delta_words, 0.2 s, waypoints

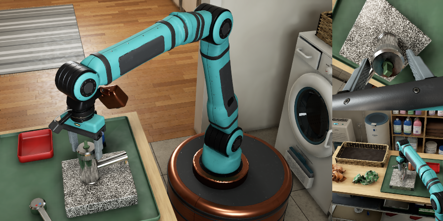R -218 712 832, 0 100 0, -91 0 42, 68. Camera 1712, 0 57 82, 100 -1 0

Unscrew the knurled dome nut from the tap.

R right 1 close 40
